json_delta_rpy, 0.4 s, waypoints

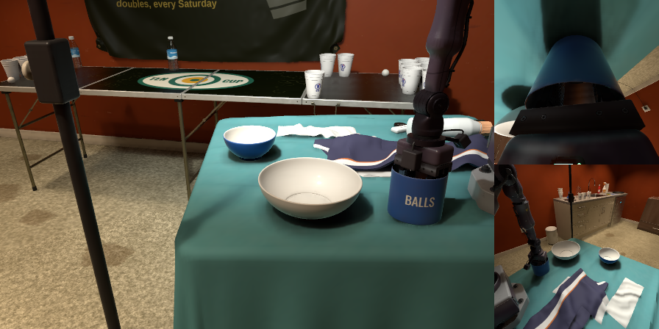R 248 100 58, -1 9 -100, -73 68 7, 47. Camera 398 876 458, 24 -87 -42, -97 -26 -3

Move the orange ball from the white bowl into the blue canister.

{"arm": {"position": {"x": 0.0, "y": -0.1, "z": 40.0}, "rotation": {"roll": -0.2, "pitch": 0.0, "yaw": -0.2}}}
